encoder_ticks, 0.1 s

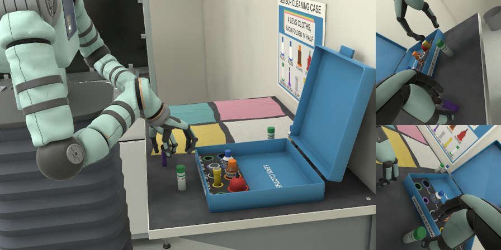R joints 5 24 -49 120 22 -89 65, 306 -63 112, 0 0 -100, 95 33 0, 41, tips 12 13 105, 18 66 105, 4 66 105. L joints 11 42 -63 114 27 -55 41, 268 95 50, 0 0 -100, -69 72 0, 36, tips 13 -15 105, 18 -64 106, 4 -64 105. Torso joints 458. Base. Camera 225 -1177 591, 9 94 -34, 99 -12 -7
2103,2317,1485,3414,2303,1040,2783,41,12,13,105,18,66,105,4,66,105,2178,2528,1336,3351,2356,1427,2519,36,13,-15,105,18,-64,106,4,-64,105,458,0,0,2048

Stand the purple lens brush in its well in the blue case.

2103,2317,1485,3414,2303,1040,2783,41,12,13,105,18,66,105,4,66,105,2178,2528,1336,3351,2356,1427,2519,29,13,-22,105,17,-57,106,4,-59,105,458,0,0,2048
